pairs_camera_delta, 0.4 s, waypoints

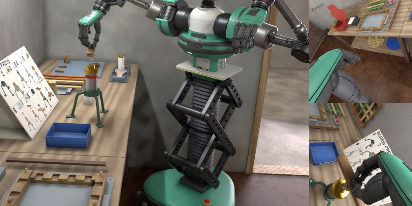R -261 -241 1578, -4 94 34, -74 20 -64, 18, tips 13 26 124, 24 59 126, 6 59 125, -10 41 57, -21 40 52. L 307 -195 1343, -5 93 35, 65 -23 73, 96, tips 15 12 123, 21 -106 124, 4 -106 125, -13 -107 122, -28 -104 102. Base. Camera 1472, 5 -93 -35

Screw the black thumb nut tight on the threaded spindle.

R: position x=+3 y=+0 z=+0 rotation rx=-2.0 ry=+47.3 rz=+17.6 grip=-15 thumb thumb_x=+6 thumb_y=+18 thumb_z=-5 index index_x=-2 index_y=-10 index_z=-4 middle middle_x=-1 middle_y=-10 middle_z=-5 ring ring_x=-1 ring_y=+1 ring_z=-1 little little_x=+0 little_y=+1 little_z=-1 | L: position x=+1 y=+0 z=+0 rotation rx=+0.0 ry=+0.0 rz=+0.1 | base forward=+0 left=+0 turn_left=+0.0
